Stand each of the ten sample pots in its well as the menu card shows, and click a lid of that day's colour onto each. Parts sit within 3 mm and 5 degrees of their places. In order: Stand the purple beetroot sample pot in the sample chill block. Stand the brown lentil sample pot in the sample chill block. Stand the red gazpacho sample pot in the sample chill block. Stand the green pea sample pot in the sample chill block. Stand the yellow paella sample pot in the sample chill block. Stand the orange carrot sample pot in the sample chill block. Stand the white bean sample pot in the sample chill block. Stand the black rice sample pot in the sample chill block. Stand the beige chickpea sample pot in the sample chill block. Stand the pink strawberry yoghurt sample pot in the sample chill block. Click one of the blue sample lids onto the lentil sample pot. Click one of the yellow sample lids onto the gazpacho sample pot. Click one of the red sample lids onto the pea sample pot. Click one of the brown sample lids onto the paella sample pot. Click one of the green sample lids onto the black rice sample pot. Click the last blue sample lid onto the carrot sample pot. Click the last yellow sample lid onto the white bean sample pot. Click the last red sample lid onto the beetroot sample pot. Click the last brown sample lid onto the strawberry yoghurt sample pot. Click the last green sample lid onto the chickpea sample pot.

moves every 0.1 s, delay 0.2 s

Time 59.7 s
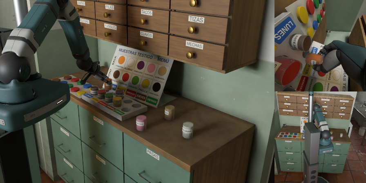C522 R460646631567570526463500593038t515522624i522574625m504574625e423529552

hold
hold
hold
hold
R501501499500501502500
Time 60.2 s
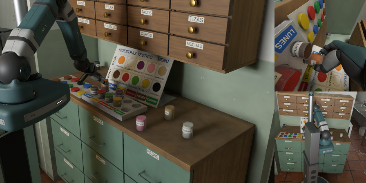C522 R456647633566569528461500592038t515522624i522574625m504574625e421530554

R501504499499502504500
R501508499499502503500
R500511500
R500513500
R500511500t502522494i499485497m501493498
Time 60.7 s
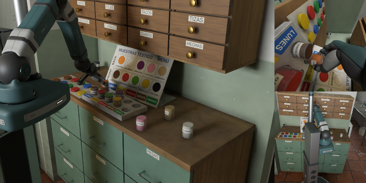C522 R457649632565572526463500593038t515522624i522574625m504574625e421531554

R500508500t500508499i500495500m500498500
Rt500499500i500501500m500501500
Rt500497500i500503500m500503500
Rt500496500i500505500m500505500
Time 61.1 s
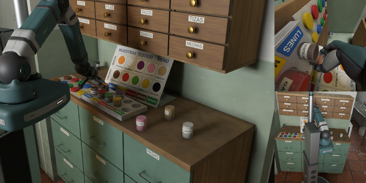C522 R457654632565572526463500593039t515521624i521575626m504575625e422534557

Rt500494500i500505500m500505500
Rt500496500i500501500m500501500
R500499499
R500490499
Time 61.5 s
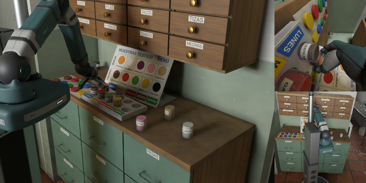C522 R457654632565572526463500593048t515516624i521580626m504580625e422534557

R501480499
R505472495500502501500
R511471488500504502500t500498500i500502500m500502500
R521475477500508504500
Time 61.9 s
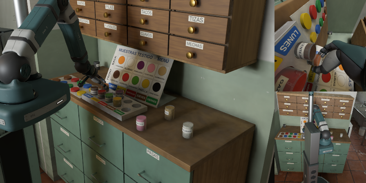C522 R457650632565572526463500593050t515514624i521579626m504579625e421531555

R531482467500512505500
R537489462500514506500
R539494460500515506500
R540498459500516507500
